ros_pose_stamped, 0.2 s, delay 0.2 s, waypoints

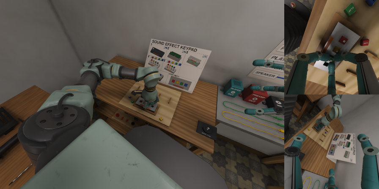R 479 -107 341, 6 87 -49, 90 16 40, 142, tips 0 -82 147, 71 41 147, -71 41 147. L 409 237 34, 1 0 -100, 35 94 1, 13, tips 0 15 133, 12 -7 133, -13 -7 133. Base. Camera 87 47 570, 51 39 -76, 60 -80 0
right_pose: {position: {x: 0.4786, y: -0.1070, z: 0.3408}, orientation: {x: -0.477, y: -0.720, z: -0.439, w: 0.248}}
right_gripper: {position: 0.1421}
right_thumb: {thumb_x: 0.0000, thumb_y: -0.0818, thumb_z: 0.1467}
right_index: {index_x: 0.0707, index_y: 0.0408, index_z: 0.1467}
right_middle: {middle_x: -0.0707, middle_y: 0.0408, middle_z: 0.1467}
left_pose: {position: {x: 0.4088, y: 0.2370, z: 0.0337}, orientation: {x: 0.178, y: 0.984, z: 0.002, w: 0.004}}
left_gripper: {position: 0.0134}
left_thumb: {thumb_x: 0.0000, thumb_y: 0.0149, thumb_z: 0.1327}
left_index: {index_x: 0.0125, index_y: -0.0071, index_z: 0.1331}
left_middle: {middle_x: -0.0130, middle_y: -0.0072, middle_z: 0.1328}
base: {forward: 0.0000, left: 0.0000, turn_left: 0.000}

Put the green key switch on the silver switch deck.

right_pose: {position: {x: 0.4788, y: -0.1075, z: 0.3407}, orientation: {x: -0.477, y: -0.720, z: -0.439, w: 0.248}}
left_pose: {position: {x: 0.4080, y: 0.2368, z: 0.0196}, orientation: {x: 0.178, y: 0.984, z: 0.002, w: 0.004}}
left_gripper: {position: 0.0000}
left_thumb: {thumb_x: 0.0000, thumb_y: 0.0085, thumb_z: 0.1283}
left_index: {index_x: 0.0050, index_y: -0.0026, index_z: 0.1276}
left_middle: {middle_x: -0.0055, middle_y: -0.0027, middle_z: 0.1273}
base: {forward: -0.0001, left: -0.0007, turn_left: 0.000}
